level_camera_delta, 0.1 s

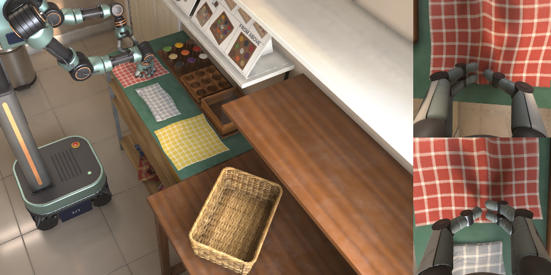R -273 1467 1675, -12 92 36, 86 -8 50, 5, tips 0 -9 139, 12 13 143, -12 14 142. L -367 1467 1856, 25 92 -29, -87 8 -49, 9, tips 0 11 139, 12 -15 143, -12 -15 143. Base. Camera 1484, 2 76 65, 100 -3 0

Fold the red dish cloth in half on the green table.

R500499500501500499533t500482507i500514504m500518506 L499499499501500499530t500516506i500488503m500484506 B500500500
